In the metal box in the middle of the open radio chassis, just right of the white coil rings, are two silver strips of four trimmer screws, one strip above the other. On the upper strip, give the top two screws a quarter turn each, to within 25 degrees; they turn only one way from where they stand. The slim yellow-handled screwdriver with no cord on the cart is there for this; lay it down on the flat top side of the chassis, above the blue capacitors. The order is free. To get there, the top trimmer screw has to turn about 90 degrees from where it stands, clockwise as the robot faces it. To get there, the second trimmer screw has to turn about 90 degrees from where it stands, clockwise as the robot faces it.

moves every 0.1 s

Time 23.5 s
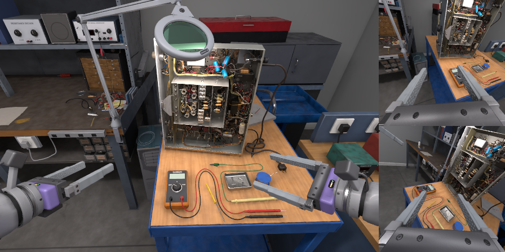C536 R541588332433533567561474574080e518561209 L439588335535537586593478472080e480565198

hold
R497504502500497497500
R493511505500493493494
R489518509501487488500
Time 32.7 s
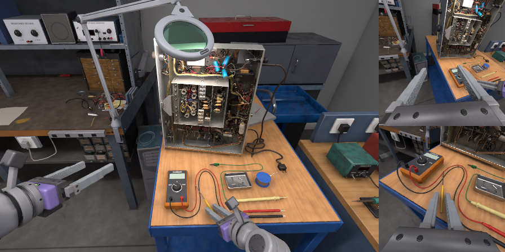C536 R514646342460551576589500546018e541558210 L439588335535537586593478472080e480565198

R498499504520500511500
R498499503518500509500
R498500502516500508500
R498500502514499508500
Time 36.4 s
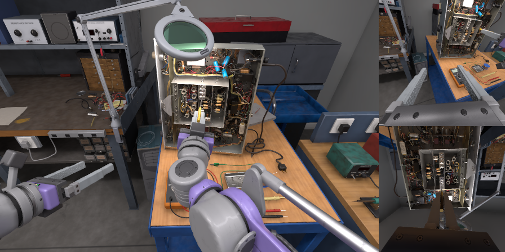C536 R504573371511503599401488512007e551557221 L439588335535537586593478472080e480565197

R497483508502503487500
R498490504501501494500
R499495502
hold
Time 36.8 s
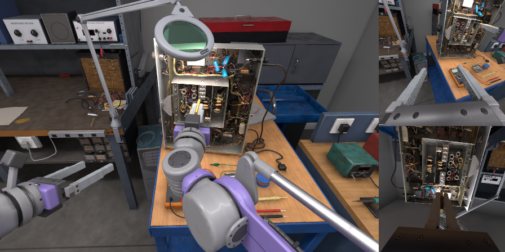C536 R503568373514500599401500514007e549557224 L439588335535537586593478472080e480565198

hold
R501499508
R502497516
R502497516
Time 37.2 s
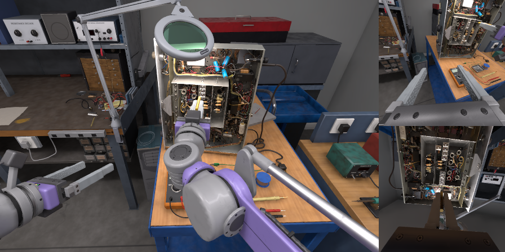C536 R504567378514500599401500514007e548557226 L439588335535537586593478472080e480565198

R501499511
R501500505
R501500502
hold
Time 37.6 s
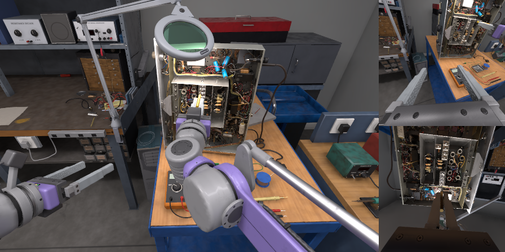C536 R504567380514500599401500514007e546557228 L439588335535537586593478472080e480565198

hold
hold
R501500501
R502500503
R501501503
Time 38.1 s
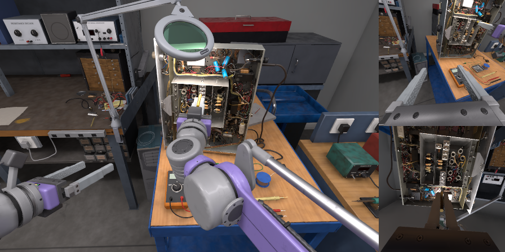C536 R505567381514500599401500514007e546557228 L439588335535537586593478472080e480565198

R500501503
hold
hold
R501501501
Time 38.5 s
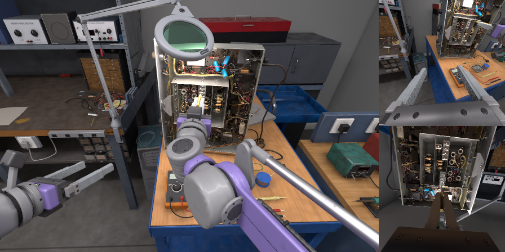C536 R504567381514500599401500514007e546557229 L439588335535537586593478472080e480565198

hold
R500502501
hold
hold
R500501502
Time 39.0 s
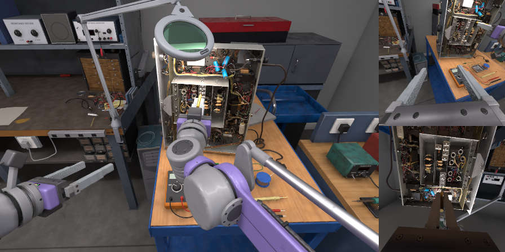C536 R504567381514500599401500514007e546557229 L439588335535537586593478472080e480565198

hold
R501500502
R501499502
hold
R500499503
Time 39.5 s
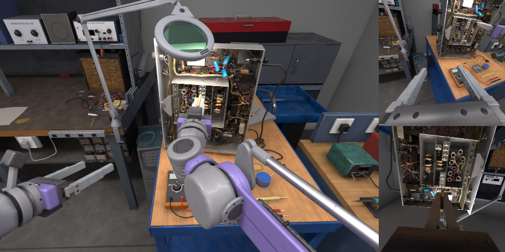C536 R505567381514501599401500514007e546557229 L439588335535537586593478472080e480565198

hold
hold
hold
R501499502
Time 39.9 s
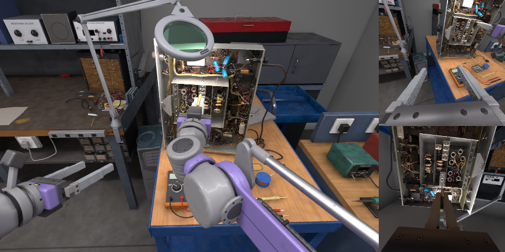C536 R505567382514501599401500514007e545557229 L439588335535537586593478472080e480565198

R500499499
hold
R500499499
R500498500
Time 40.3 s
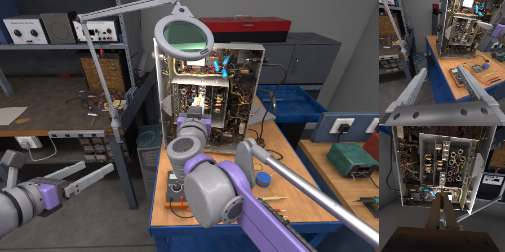C536 R505567381514501599401500514007e546557229 L439588335535537586593478472080e480565197

hold
R500498500
R500498500
hold
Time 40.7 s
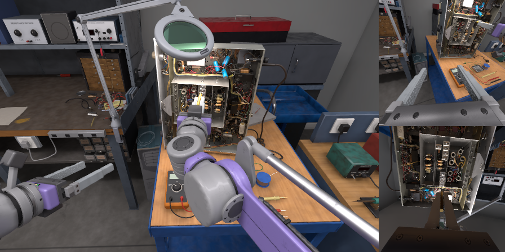C536 R505567381514502599401500514007e546557228 L439588335535537586593478472080e480565197

R500498500
R500499501
R500500501
hold
R500501501
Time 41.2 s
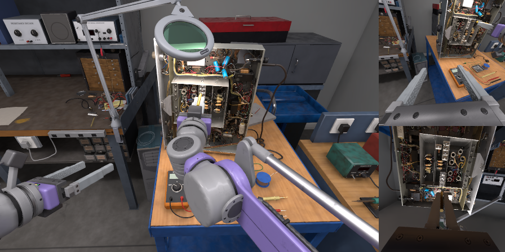C536 R505567382514501599401500514007e545557229 L439588335535537586593478472080e480565198

hold
hold
hold
R501499500501500507500
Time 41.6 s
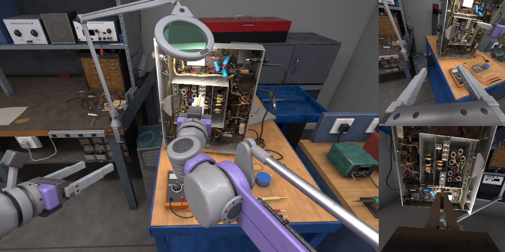C536 R505567382514500599401500514007e545557229 L439588335535537586593478472080e480565198

R500500501503501516500
R500500500505501527500
R501500500506500535500
R501499500506500541500
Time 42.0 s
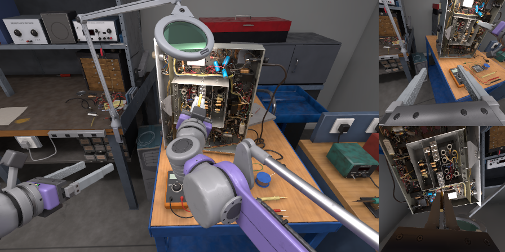C536 R505567382514500599408463513007e545557229 L439588335535537586593478472080e480565197

R501500500507500545500
R500500500507501547500
R501500500507500547500
R501500500507500546500
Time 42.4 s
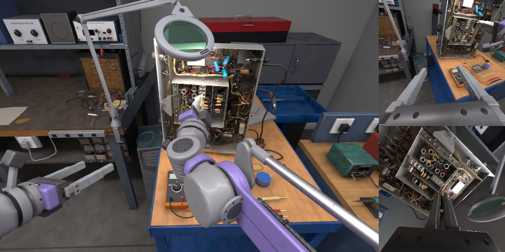C536 R505567382514500599454411507007e546557229 L439588335535537586593478472080e480565198

R501501500507500543500
R500500501505501535500
R500500501504501527500
R501500500503500519500
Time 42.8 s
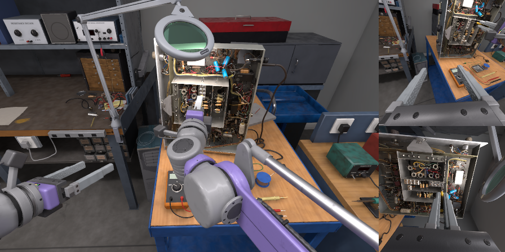C536 R505567382515500599506400499007e545557229 L439588335535537586593478472080e480565198

R501500500502500512500
R500500498
R499500495500501500500
R500501493499500491500
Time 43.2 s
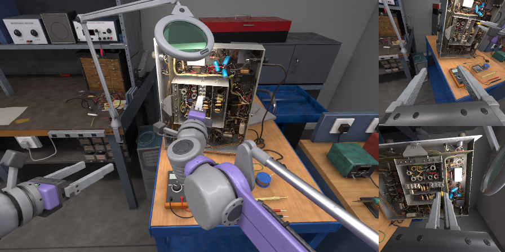C536 R505567381515500599517401497007e546557228 L439588335535537586593478472080e480565197

R500502493497500480500
R500504496495500465500
R499506499493500453500
R500506501492500449500
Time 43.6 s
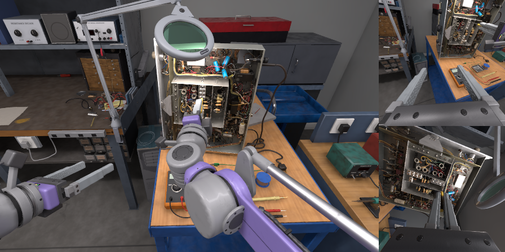C536 R505569379514500599468405504007e547557227 L439588335535537586593478472080e480565197

R500504502492500448500
R500502502492500448500
R500501501492500449500
R500501501493500453500
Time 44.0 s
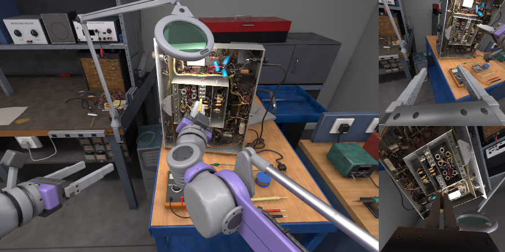C536 R505570380514500599411456513007e546557228 L439588335535537586593478472080e480565198

R500500501494500460500
R500500500496500473500
R499500500498500486500
R499501500500500494500
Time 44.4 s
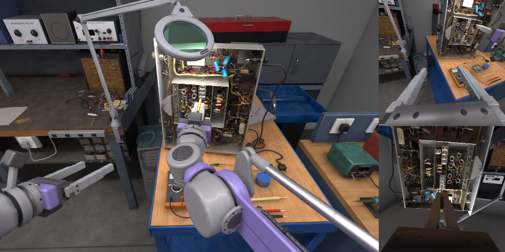C536 R504570380515500599401498515007e546557228 L439588335535537586593478472080e480565198

R500501500
hold
hold
hold
R500500502
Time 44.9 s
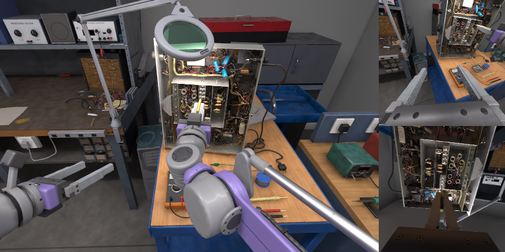C536 R504571380515500599401500515007e546557228 L439588335535537586593478472080e480565198

R501500504
R501500504
R500500503
hold
